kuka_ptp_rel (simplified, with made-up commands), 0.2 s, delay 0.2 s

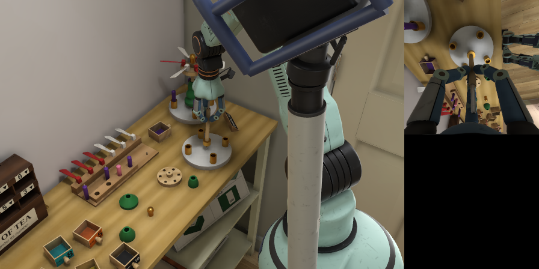R joints 27 23 110 6 41 -167, 392 -209 930, -1 1 -100, -71 71 1, 6, tips 0 -11 146, 11 6 146, -9 5 146. Torso joints 271. Base. Camera -197 725 1815, 41 -63 -65, -83 -55 1

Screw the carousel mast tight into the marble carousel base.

PTP_REL {A1 -0.11, A2 0.80, A3 0.17, A4 0.10, A5 -0.97, A6 -0.03}
GRIP(3.7)
